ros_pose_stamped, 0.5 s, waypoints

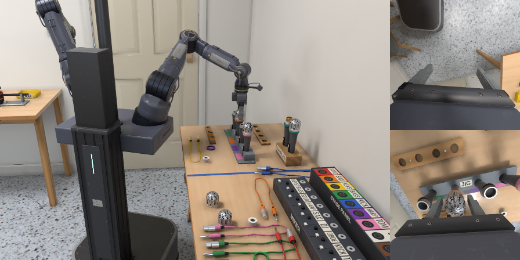R 307 -521 145, 0 0 -100, -98 -22 0, 60. L 337 427 287, 0 0 -100, 0 100 0, 110. Base. Camera -1307 -731 734, 89 24 -38, 27 -96 0
right_pose: {position: {x: 0.3074, y: -0.5213, z: 0.1445}, orientation: {x: 0.781, y: -0.624, z: -0.001, w: 0.000}}
right_gripper: {position: 0.0604}
left_pose: {position: {x: 0.3373, y: 0.4273, z: 0.2875}, orientation: {x: 0.000, y: -1.000, z: 0.000, w: 0.001}}
left_gripper: {position: 0.1100}
base: {forward: 0.0000, left: 0.0000, turn_left: 0.000}

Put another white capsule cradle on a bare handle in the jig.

right_pose: {position: {x: 0.3073, y: -0.5207, z: 0.2340}, orientation: {x: 0.781, y: -0.625, z: -0.001, w: 0.000}}
left_pose: {position: {x: 0.3373, y: 0.4273, z: 0.2874}, orientation: {x: 0.000, y: -1.000, z: 0.000, w: 0.000}}
base: {forward: -0.0001, left: -0.0001, turn_left: 0.000}
